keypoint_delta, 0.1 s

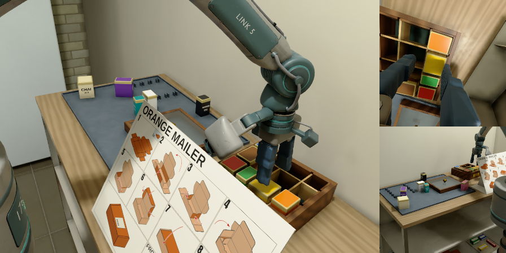R 186 441 530, 1 100 0, -77 0 -63, 58. Base. Camera 565, 2 51 86, 100 -4 0

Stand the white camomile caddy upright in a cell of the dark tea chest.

R468497548491502494506500505 B500500500
